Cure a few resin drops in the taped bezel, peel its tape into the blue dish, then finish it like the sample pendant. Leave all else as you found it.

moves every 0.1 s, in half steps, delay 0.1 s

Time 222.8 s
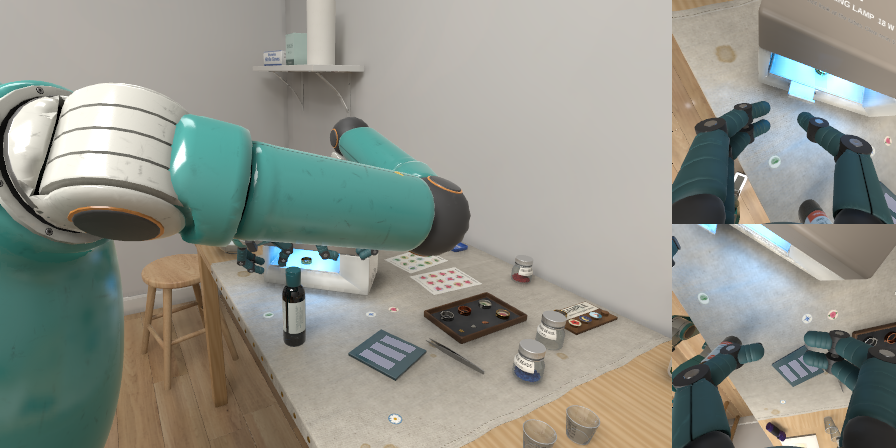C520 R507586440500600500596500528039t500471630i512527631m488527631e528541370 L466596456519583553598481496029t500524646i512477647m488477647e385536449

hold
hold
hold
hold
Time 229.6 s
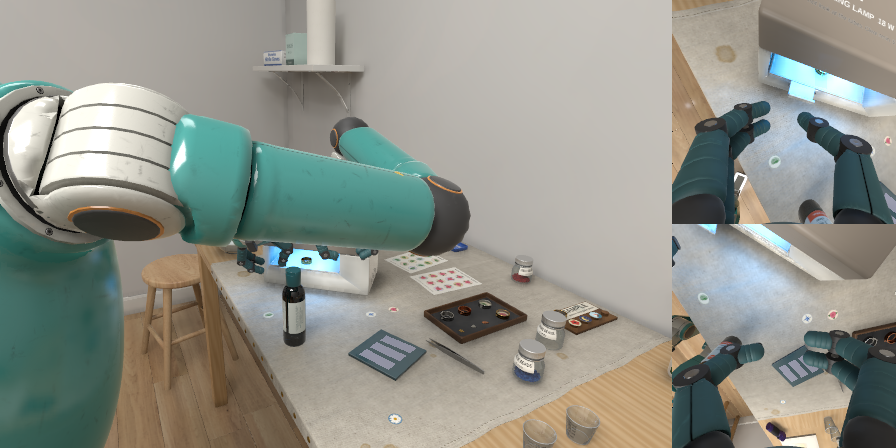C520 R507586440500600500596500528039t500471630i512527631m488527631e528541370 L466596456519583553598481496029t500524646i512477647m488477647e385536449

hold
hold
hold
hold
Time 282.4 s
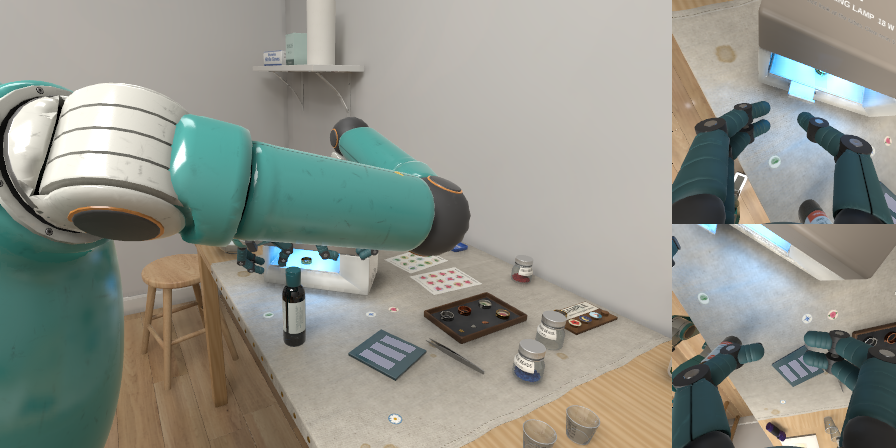C520 R507586440500600500596500528039t500471630i512527631m488527631e528541370 L466596456519583553598481496029t500524646i512477647m488477647e385536449

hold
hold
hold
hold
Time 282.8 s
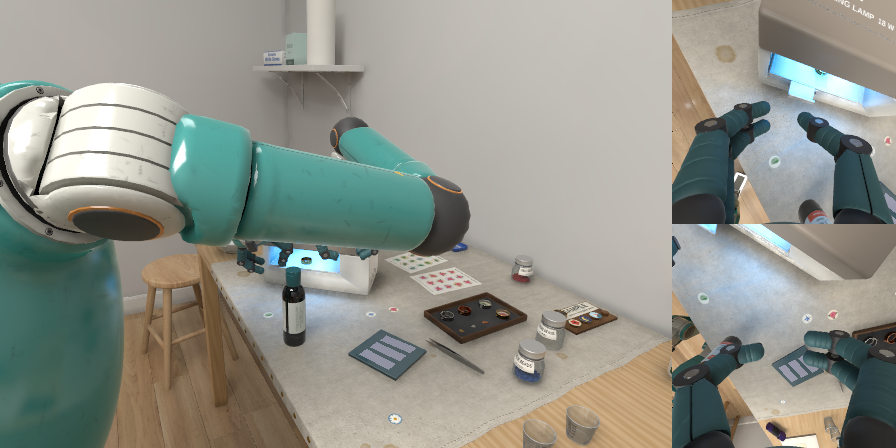C520 R507586440500600500596500528039t500471630i512527631m488527631e528541370 L466596456519583553598481496029t500524646i512477647m488477647e385536449

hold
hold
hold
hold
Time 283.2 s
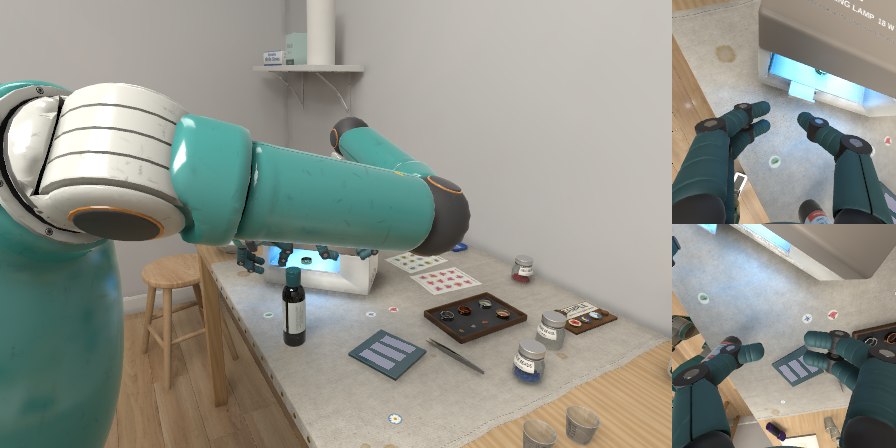C520 R507586440500600500596500528039t500471630i512527631m488527631e528541370 L466596456519583553598481496029t500524646i512477647m488477647e385536449

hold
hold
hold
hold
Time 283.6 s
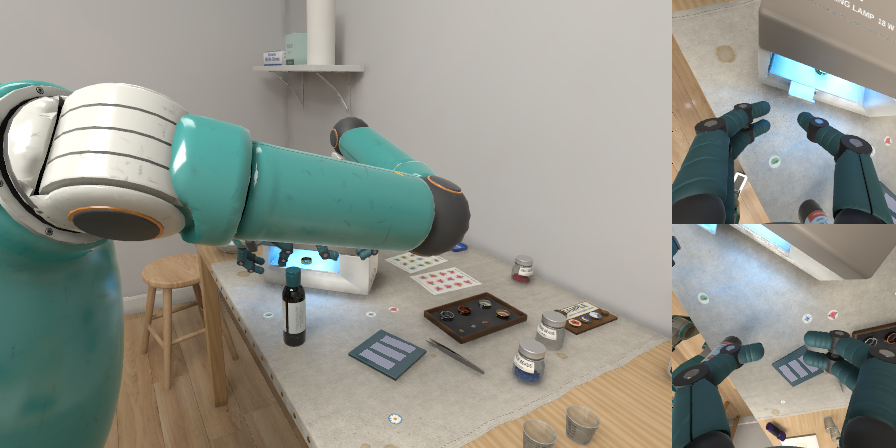C520 R507586440500600500596500528039t500471630i512527631m488527631e528541370 L466596456519583553598481496029t500524646i512477647m488477647e385536449

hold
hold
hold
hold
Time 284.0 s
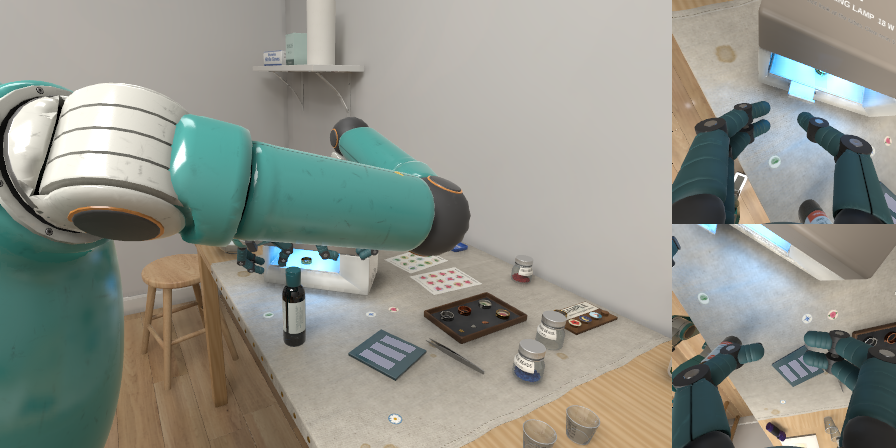C520 R507586440500600500596500528039t500471630i512527631m488527631e528541370 L466596456519583553598481496029t500524646i512477647m488477647e385536449

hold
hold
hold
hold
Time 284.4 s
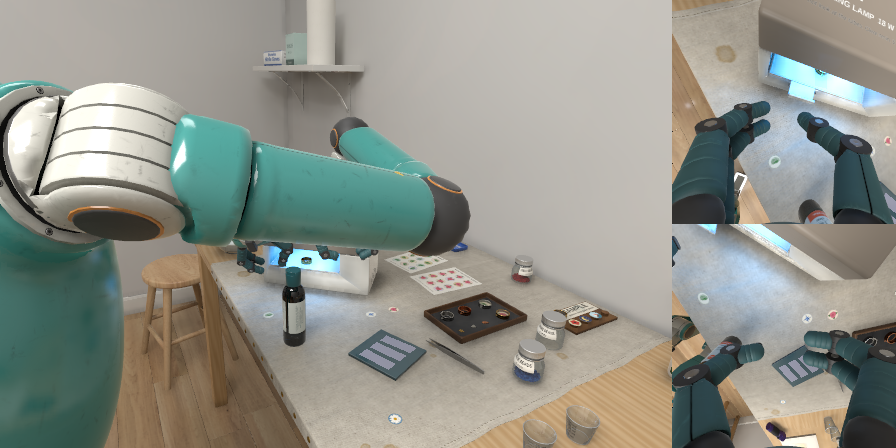C520 R507586440500600500596500528039t500471630i512527631m488527631e528541370 L466596456519583553598481496029t500524646i512477647m488477647e385536449

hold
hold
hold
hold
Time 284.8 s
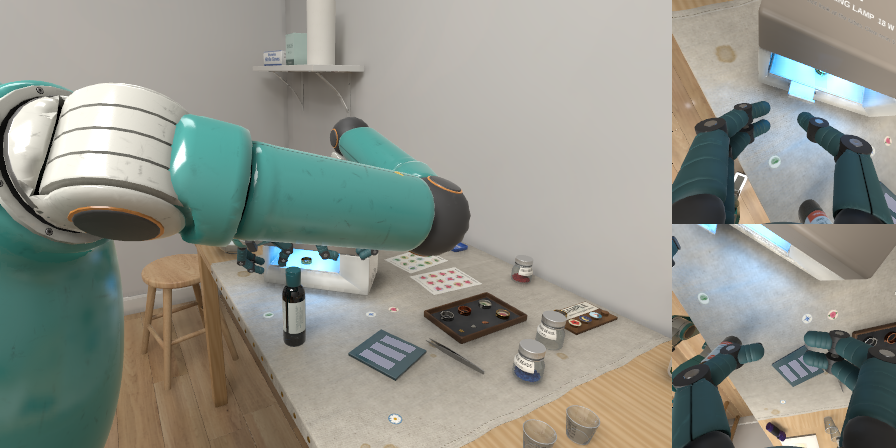C520 R507586440500600500596500528039t500471630i512527631m488527631e528541370 L466596456519583553598481496029t500524646i512477647m488477647e385536449

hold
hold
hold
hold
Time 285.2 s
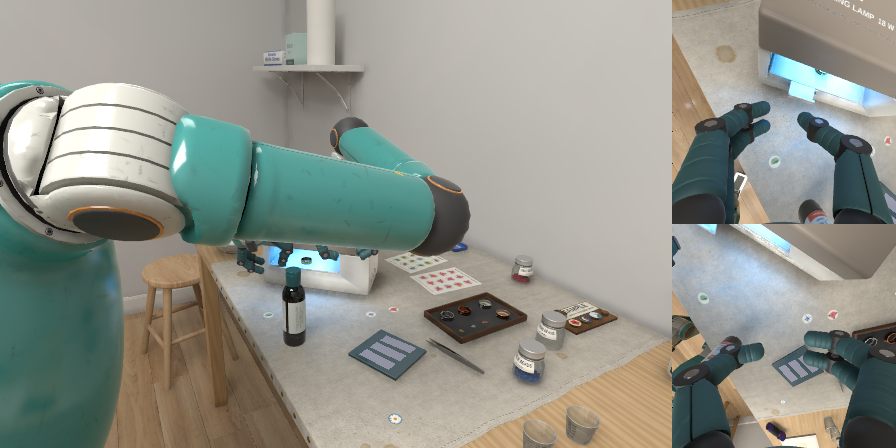C520 R507586440500600500596500528039t500471630i512527631m488527631e528541370 L466596456519583553598481496029t500524646i512477647m488477647e385536449

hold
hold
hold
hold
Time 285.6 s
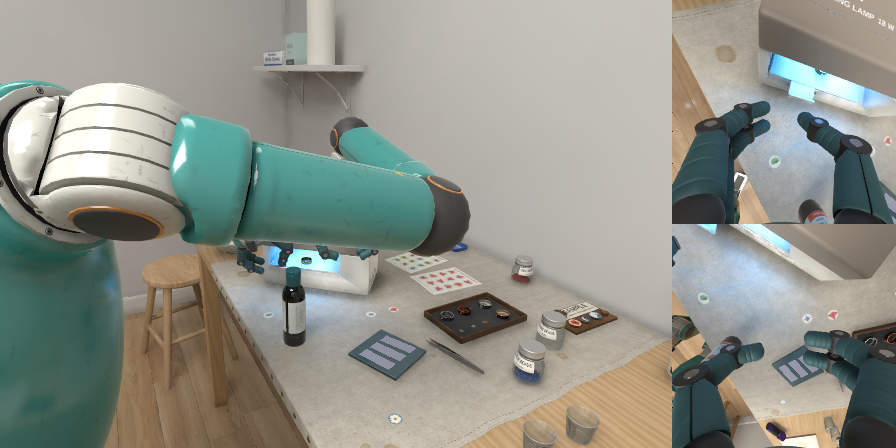C520 R507586440500600500596500528039t500471630i512527631m488527631e528541370 L466596456519583553598481496029t500524646i512477647m488477647e385536449

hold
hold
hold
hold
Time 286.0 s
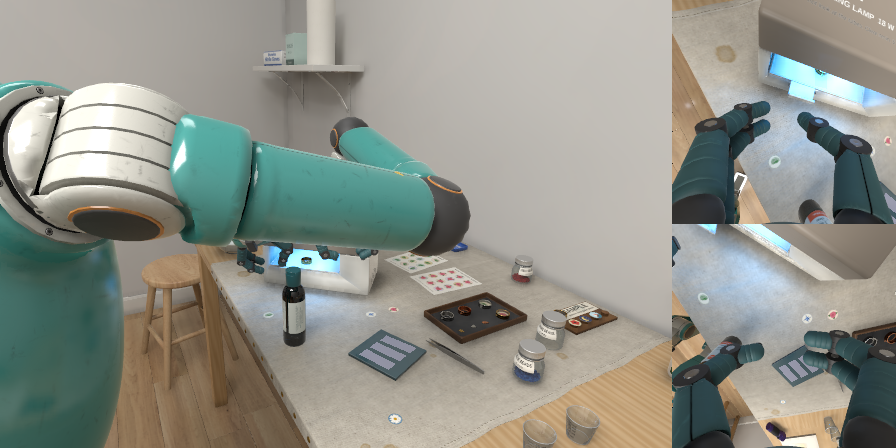C520 R507586440500600500596500528039t500471630i512527631m488527631e528541370 L466596456519583553598481496029t500524646i512477647m488477647e385536449

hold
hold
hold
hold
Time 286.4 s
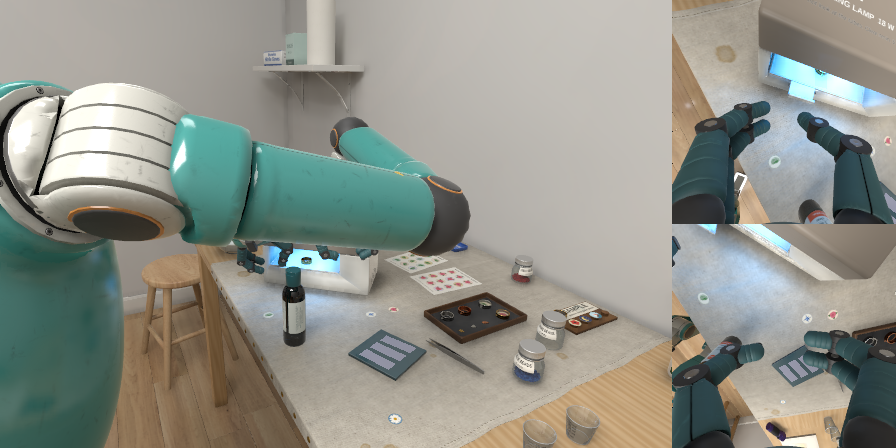C520 R507586440500600500596500528039t500471630i512527631m488527631e528541370 L466596456519583553598481496029t500524646i512477647m488477647e385536449

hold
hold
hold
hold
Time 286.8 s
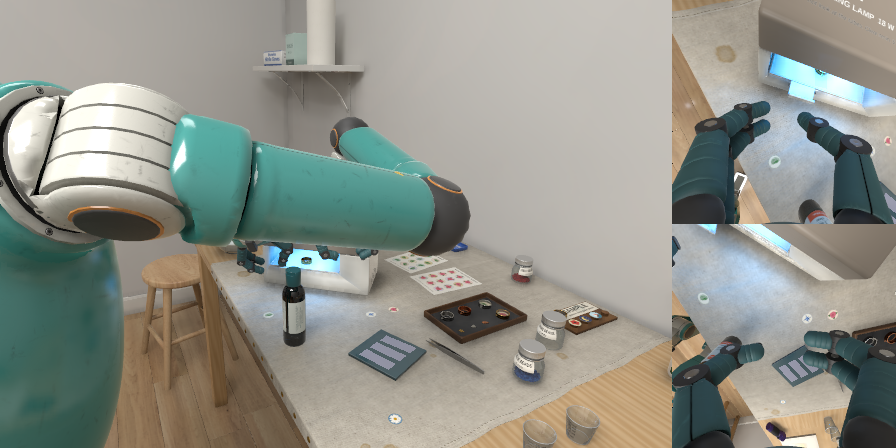C520 R507586440500600500596500528039t500471630i512527631m488527631e528541370 L466596456519583553598481496029t500524646i512477647m488477647e385536449

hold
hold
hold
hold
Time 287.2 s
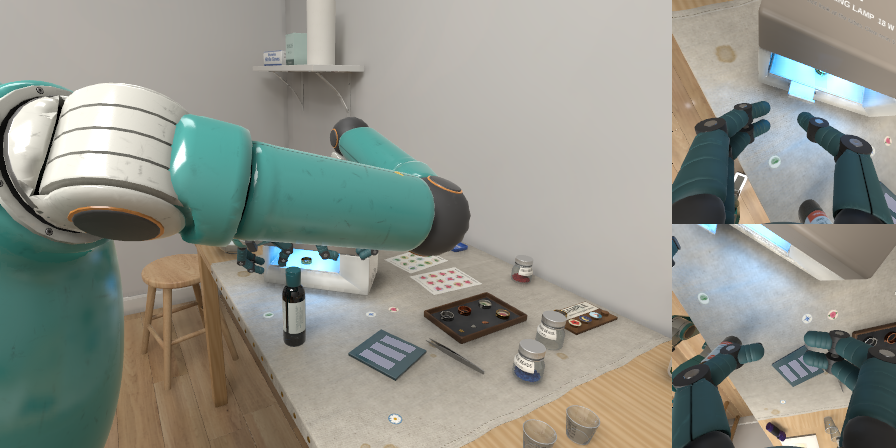C520 R507586440500600500596500528039t500471630i512527631m488527631e528541370 L466596456519583553598481496029t500524646i512477647m488477647e385536449

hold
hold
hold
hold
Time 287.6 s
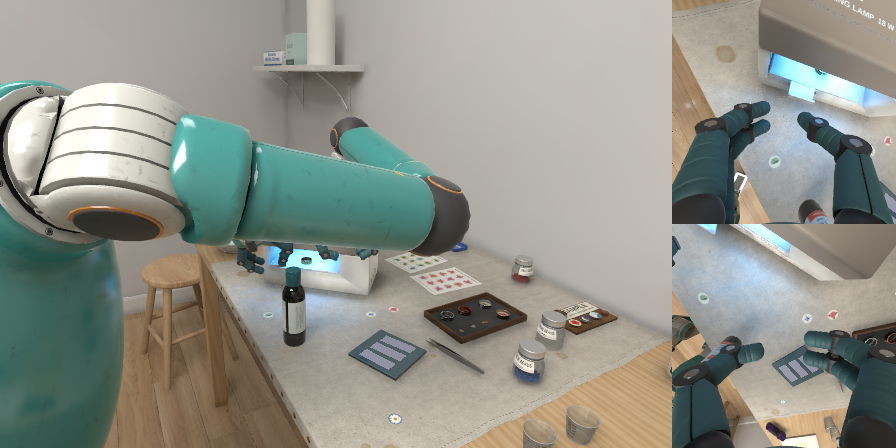C520 R507586440500600500596500528039t500471630i512527631m488527631e528541370 L466596456519583553598481496029t500524646i512477647m488477647e385536449

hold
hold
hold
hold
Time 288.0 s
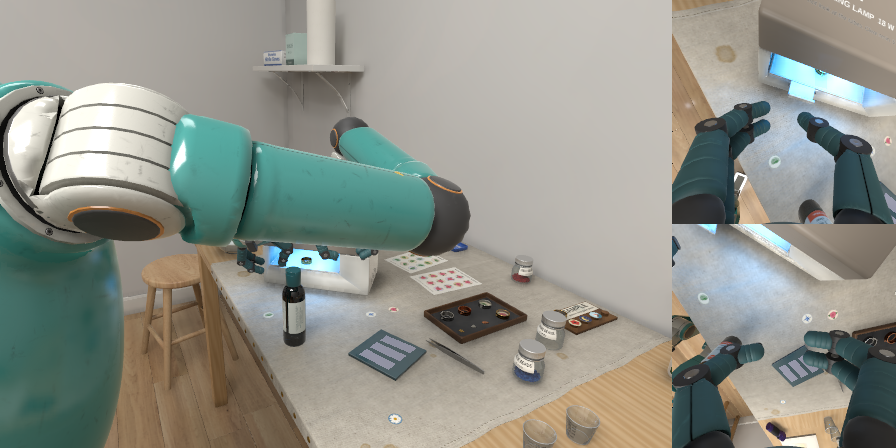C520 R507586440500600500596500528039t500471630i512527631m488527631e528541370 L466596456519583553598481496029t500524646i512477647m488477647e385536449

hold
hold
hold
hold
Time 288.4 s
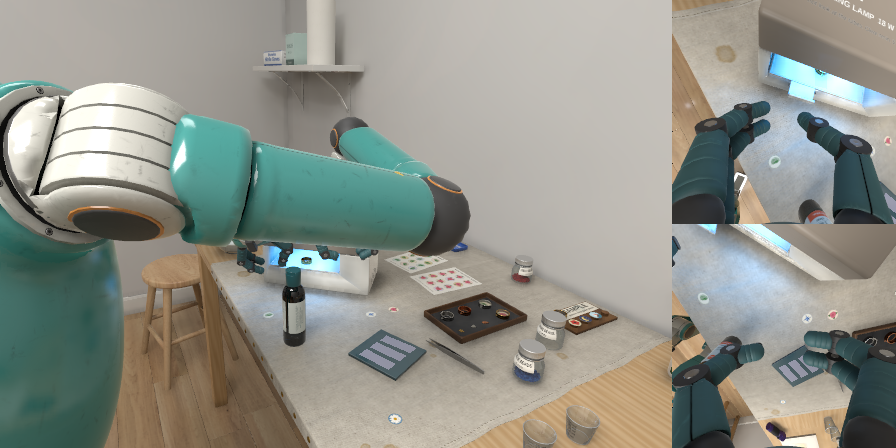C520 R507586440500600500596500528039t500471630i512527631m488527631e528541370 L466596456519583553598481496029t500524646i512477647m488477647e385536449

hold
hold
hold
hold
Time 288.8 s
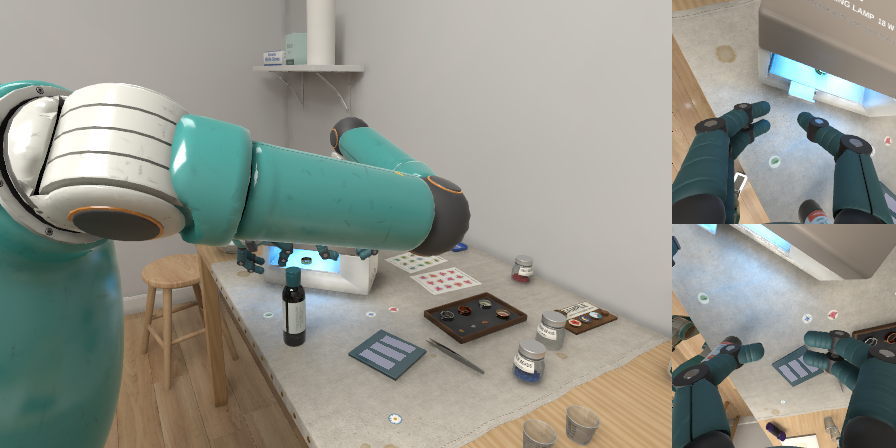C520 R507586440500600500596500528039t500471630i512527631m488527631e528541370 L466596456519583553598481496029t500524646i512477647m488477647e385536449

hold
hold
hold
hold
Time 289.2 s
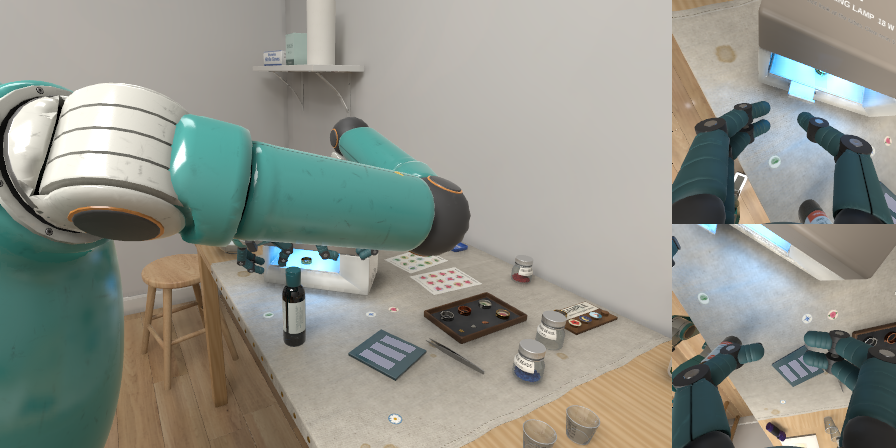C520 R507586440500600500596500528039t500471630i512527631m488527631e528541370 L466596456519583553598481496029t500524646i512477647m488477647e385536449

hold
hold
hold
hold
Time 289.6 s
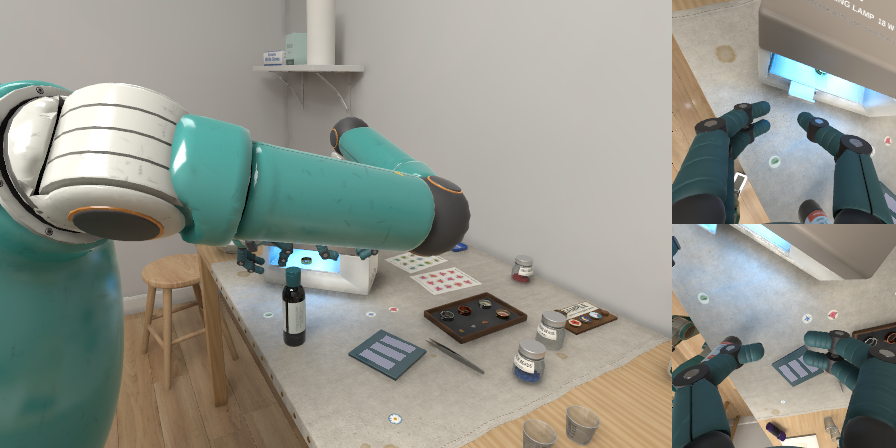C520 R507586440500600500596500528039t500471630i512527631m488527631e528541370 L466596456519583553598481496029t500524646i512477647m488477647e385536449

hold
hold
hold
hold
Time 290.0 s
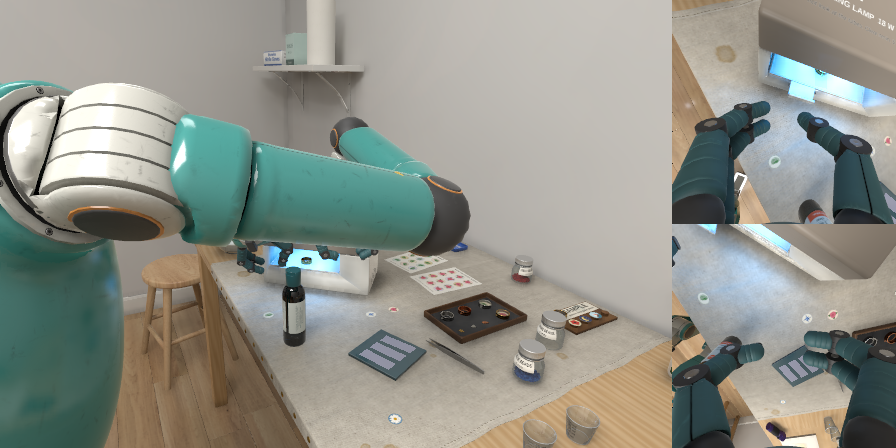C520 R507586440500600500596500528039t500471630i512527631m488527631e528541370 L466596456519583553598481496029t500524646i512477647m488477647e385536449

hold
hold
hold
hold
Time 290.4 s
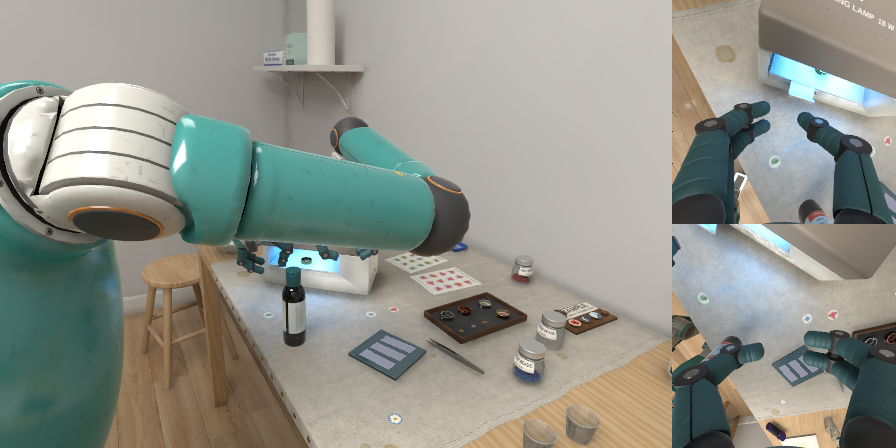C520 R507586440500600500596500528039t500471630i512527631m488527631e528541370 L466596456519583553598481496029t500524646i512477647m488477647e385536449

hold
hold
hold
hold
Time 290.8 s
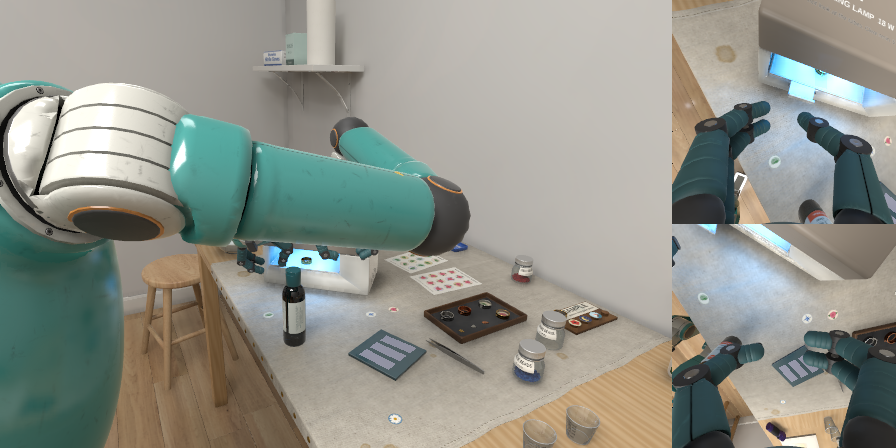C520 R507586440500600500596500528039t500471630i512527631m488527631e528541370 L466596456519583553598481496029t500524646i512477647m488477647e385536449

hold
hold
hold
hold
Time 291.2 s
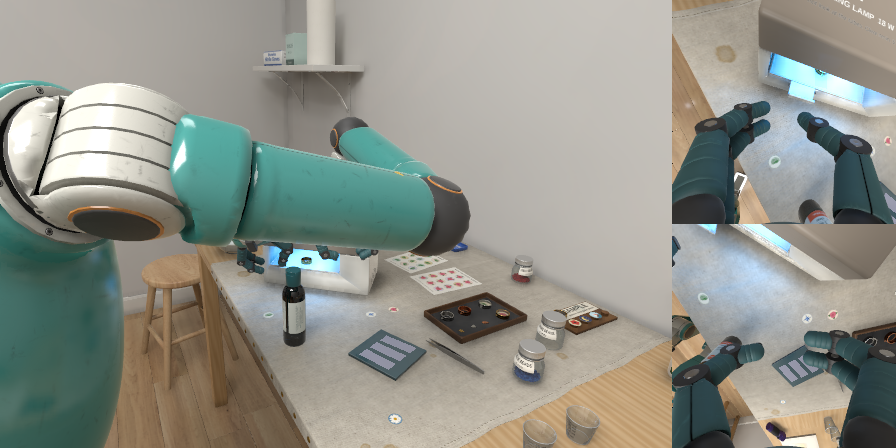C520 R507586440500600500596500528039t500471630i512527631m488527631e528541370 L466596456519583553598481496029t500524646i512477647m488477647e385536449

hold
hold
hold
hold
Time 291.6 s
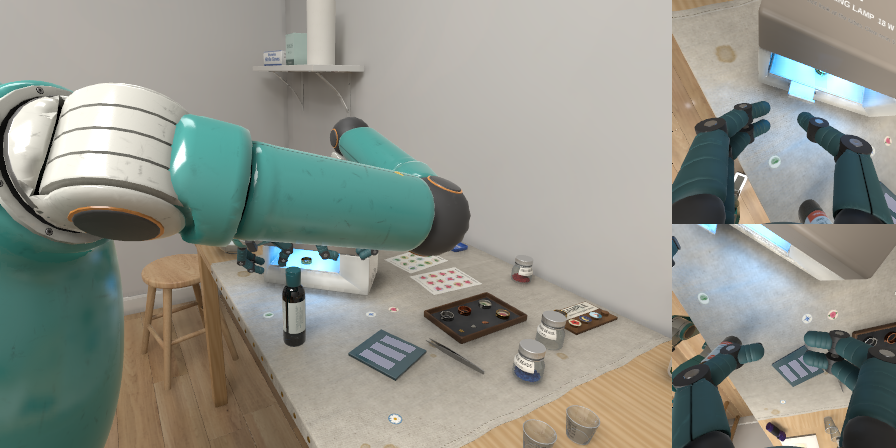C520 R507586440500600500596500528039t500471630i512527631m488527631e528541370 L466596456519583553598481496029t500524646i512477647m488477647e385536449

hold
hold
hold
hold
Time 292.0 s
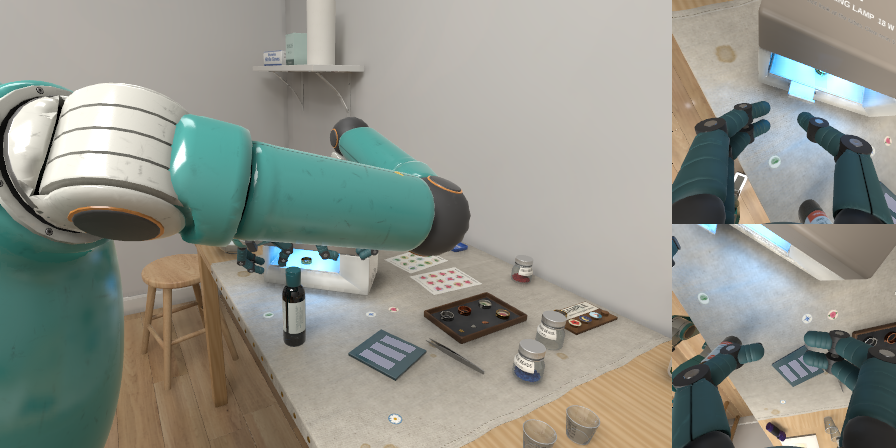C520 R507586440500600500596500528039t500471630i512527631m488527631e528541370 L466596456519583553598481496029t500524646i512477647m488477647e385536449

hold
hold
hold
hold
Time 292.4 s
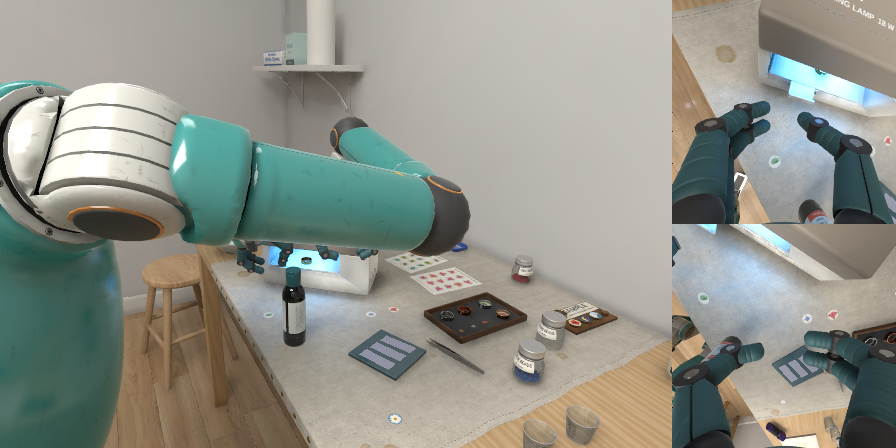C520 R507586440500600500596500528039t500471630i512527631m488527631e528541370 L466596456519583553598481496029t500524646i512477647m488477647e385536449

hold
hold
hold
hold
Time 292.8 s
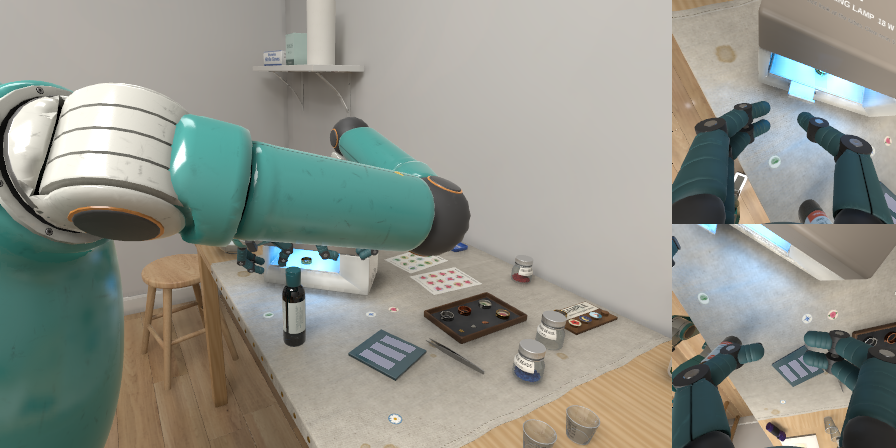C520 R507586440500600500596500528039t500471630i512527631m488527631e528541370 L466596456519583553598481496029t500524646i512477647m488477647e385536449

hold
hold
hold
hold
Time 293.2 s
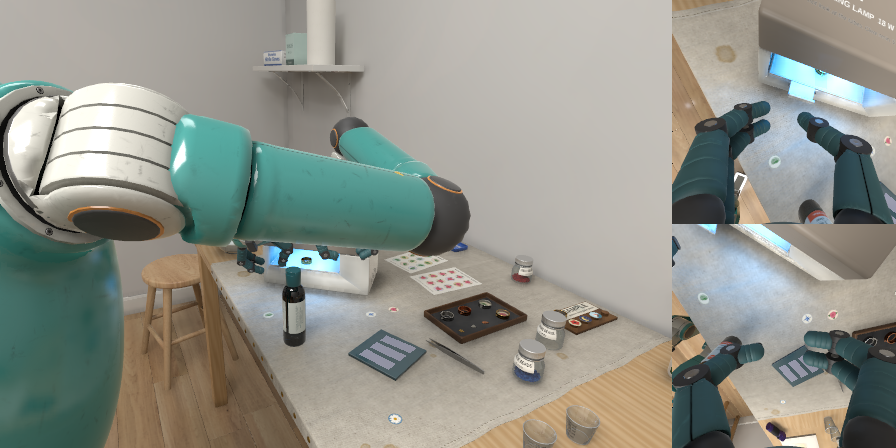C520 R507586440500600500596500528039t500471630i512527631m488527631e528541370 L466596456519583553598481496029t500524646i512477647m488477647e385536449

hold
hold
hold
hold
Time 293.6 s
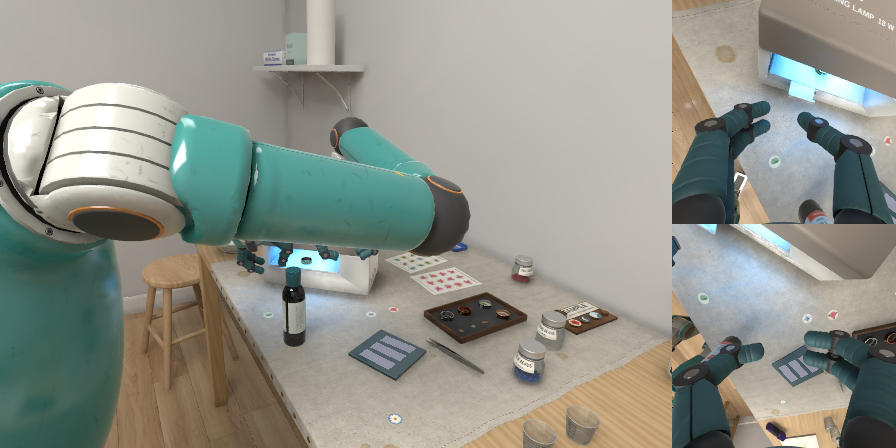C520 R507586440500600500596500528039t500471630i512527631m488527631e528541370 L466596456519583553598481496029t500524646i512477647m488477647e385536449

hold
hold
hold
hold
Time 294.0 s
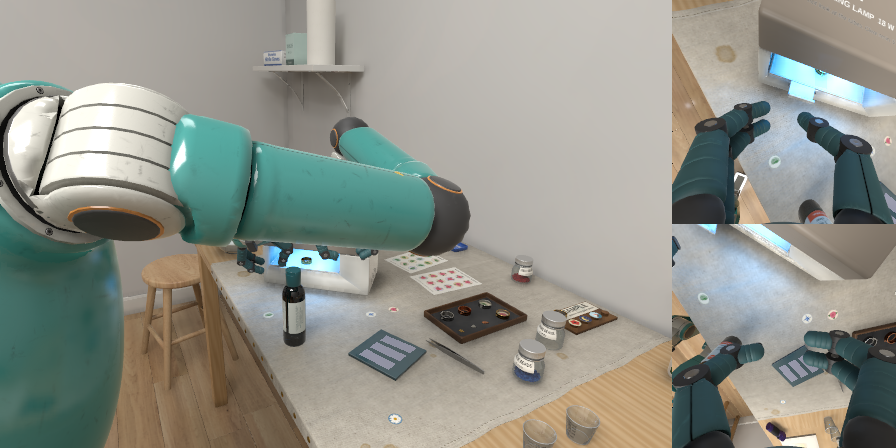C520 R507586440500600500596500528039t500471630i512527631m488527631e528541370 L466596456519583553598481496029t500524646i512477647m488477647e385536449

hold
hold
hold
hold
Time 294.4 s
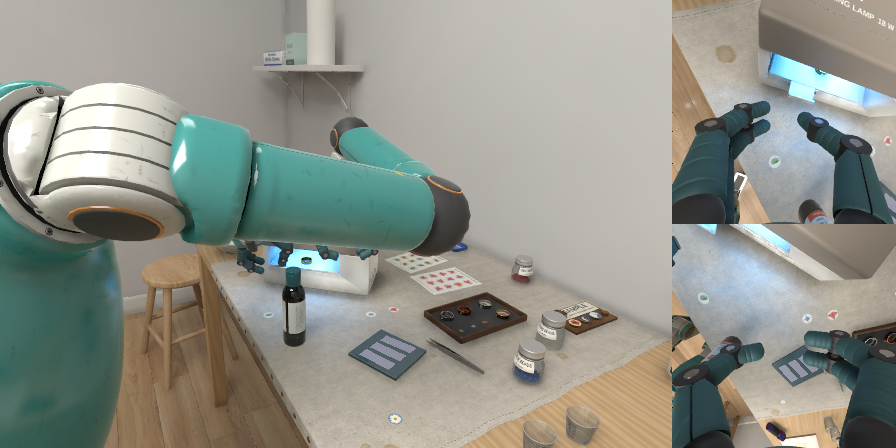C520 R507586440500600500596500528039t500471630i512527631m488527631e528541370 L466596456519583553598481496029t500524646i512477647m488477647e385536449

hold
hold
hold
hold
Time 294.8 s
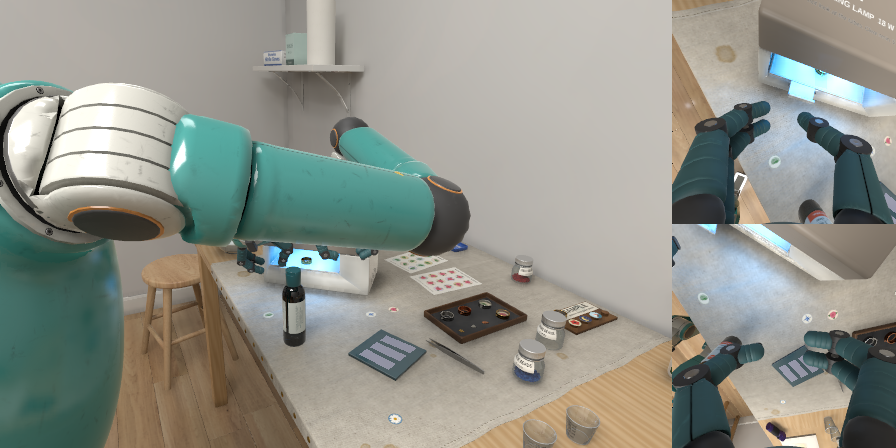C520 R507586440500600500596500528039t500471630i512527631m488527631e528541370 L466596456519583553598481496029t500524646i512477647m488477647e385536449

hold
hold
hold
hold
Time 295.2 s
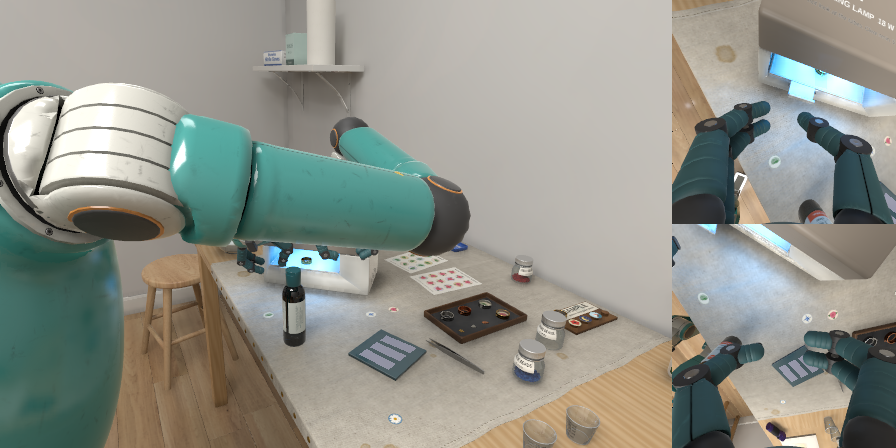C520 R507586440500600500596500528039t500471630i512527631m488527631e528541370 L466596456519583553598481496029t500524646i512477647m488477647e385536449

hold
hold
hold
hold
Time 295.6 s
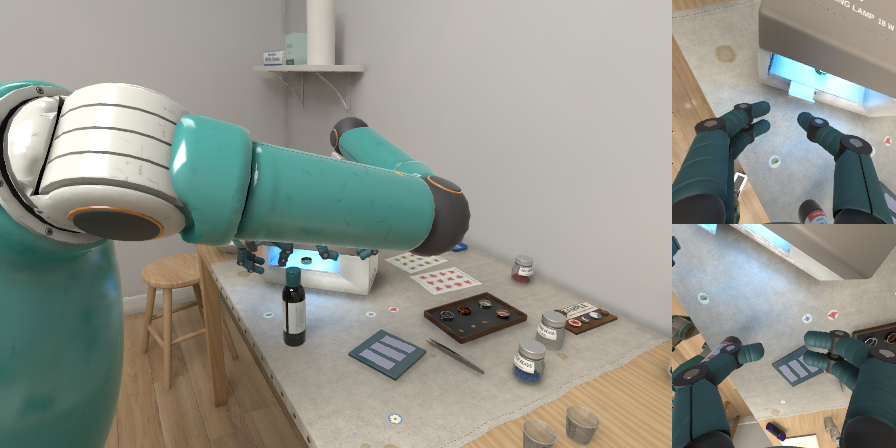C520 R507586440500600500596500528039t500471630i512527631m488527631e528541370 L466596456519583553598481496029t500524646i512477647m488477647e385536449

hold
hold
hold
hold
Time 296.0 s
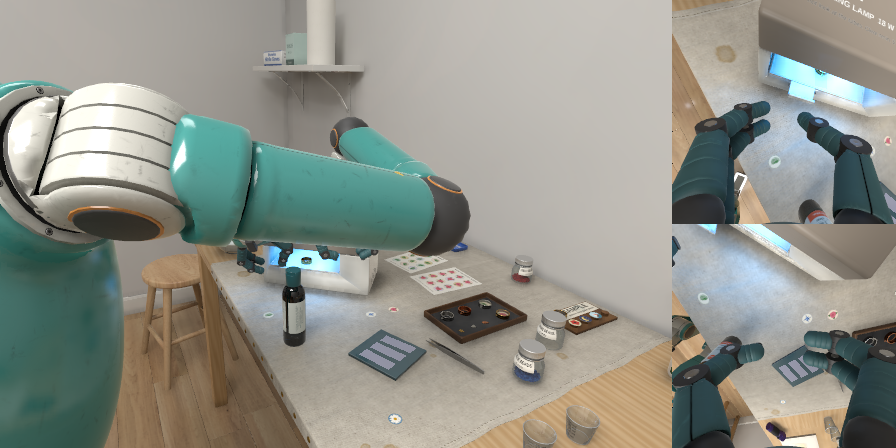C520 R507586440500600500596500528039t500471630i512527631m488527631e528541370 L466596456519583553598481496029t500524646i512477647m488477647e385536449

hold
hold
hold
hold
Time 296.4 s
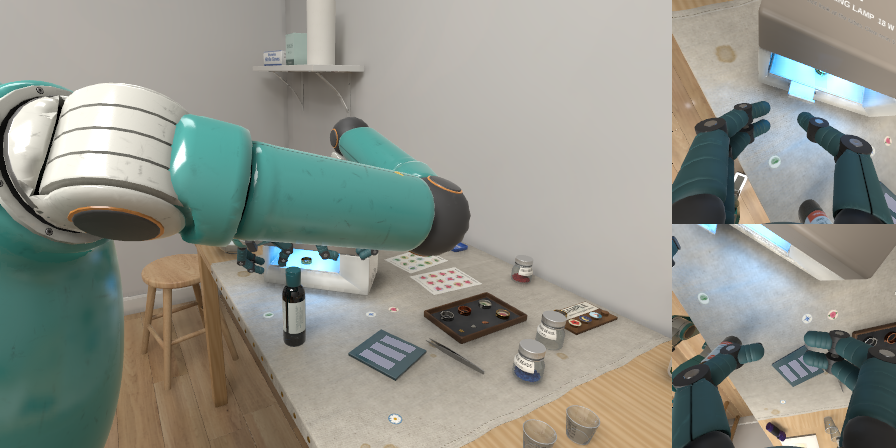C520 R507586440500600500596500528039t500471630i512527631m488527631e528541370 L466596456519583553598481496029t500524646i512477647m488477647e385536449

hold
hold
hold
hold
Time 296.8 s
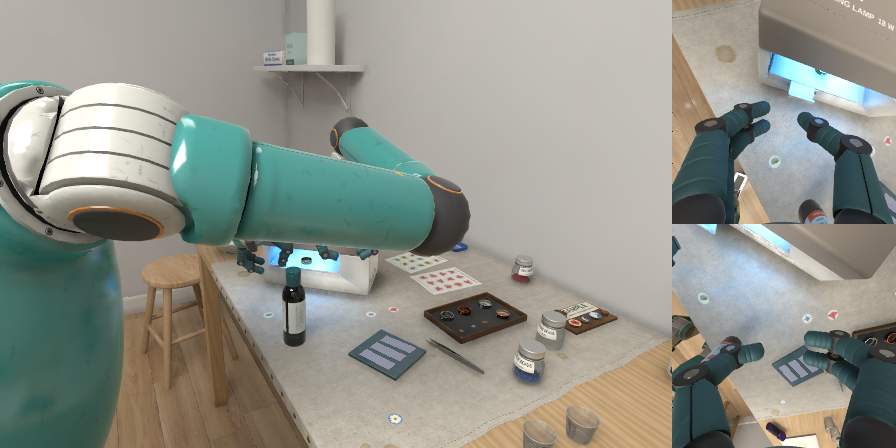C520 R507586440500600500596500528039t500471630i512527631m488527631e528541370 L466596456519583553598481496029t500524646i512477647m488477647e385536449

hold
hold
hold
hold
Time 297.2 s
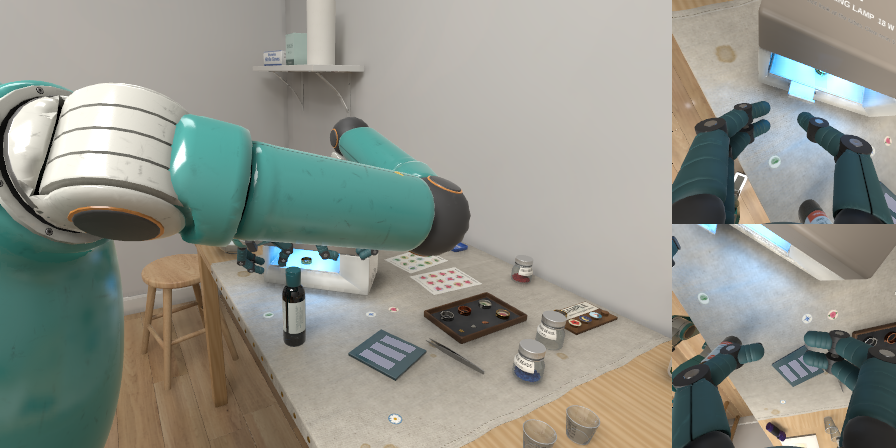C520 R507586440500600500596500528039t500471630i512527631m488527631e528541370 L466596456519583553598481496029t500524646i512477647m488477647e385536449

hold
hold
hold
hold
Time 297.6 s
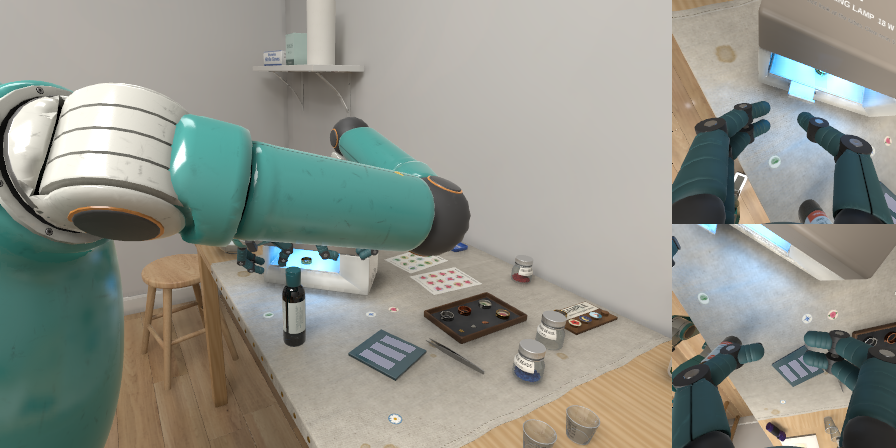C520 R507586440500600500596500528039t500471630i512527631m488527631e528541370 L466596456519583553598481496029t500524646i512477647m488477647e385536449

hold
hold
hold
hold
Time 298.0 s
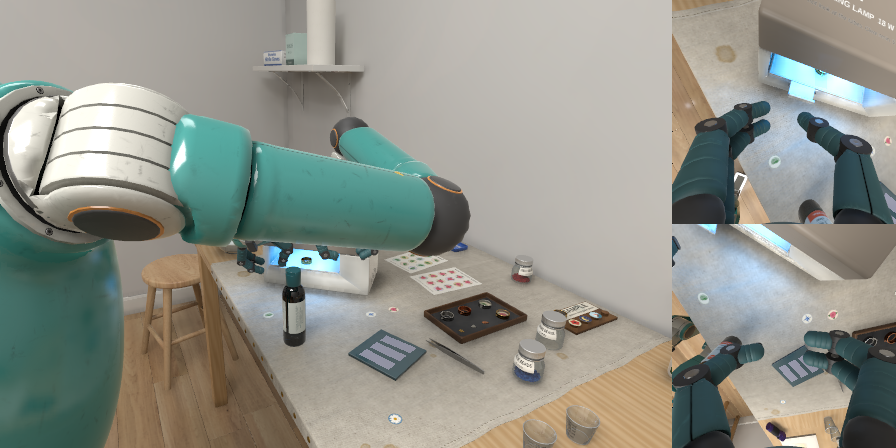C520 R507586440500600500596500528039t500471630i512527631m488527631e528541370 L466596456519583553598481496029t500524646i512477647m488477647e385536449

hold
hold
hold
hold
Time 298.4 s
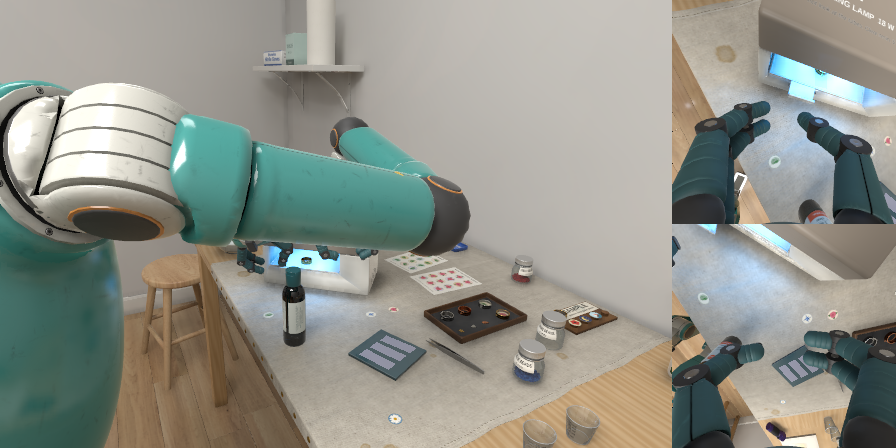C520 R507586440500600500596500528039t500471630i512527631m488527631e528541370 L466596456519583553598481496029t500524646i512477647m488477647e385536449

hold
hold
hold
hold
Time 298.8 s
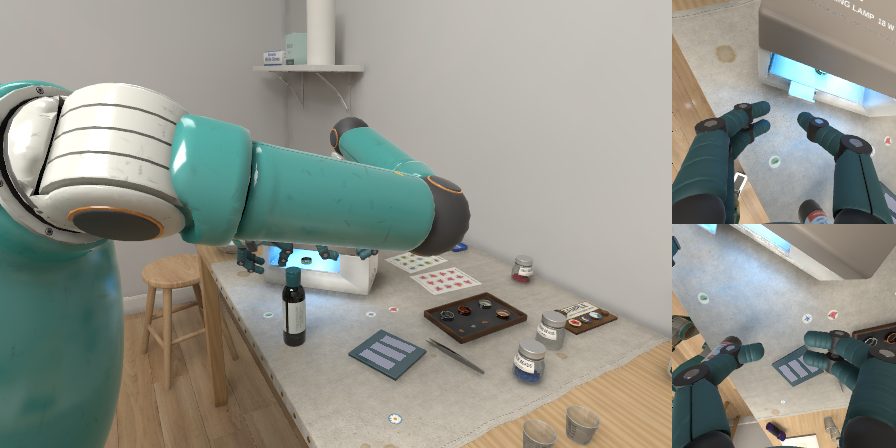C520 R507586440500600500596500528039t500471630i512527631m488527631e528541370 L466596456519583553598481496029t500524646i512477647m488477647e385536449

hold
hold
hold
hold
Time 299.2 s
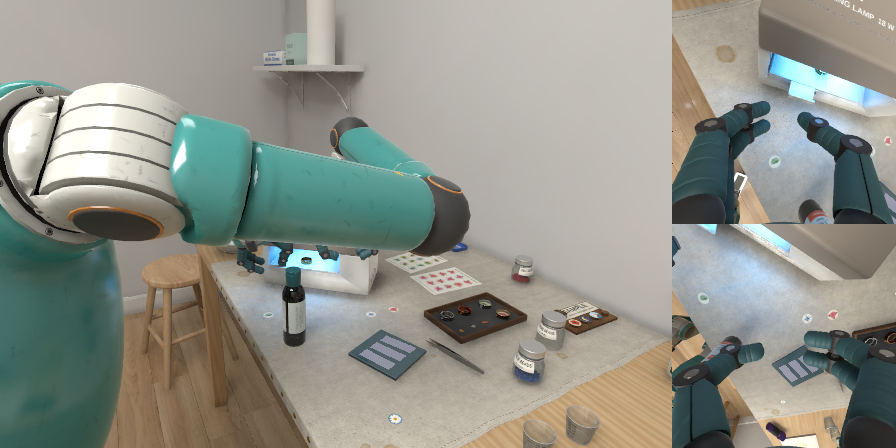C520 R507586440500600500596500528039t500471630i512527631m488527631e528541370 L466596456519583553598481496029t500524646i512477647m488477647e385536449

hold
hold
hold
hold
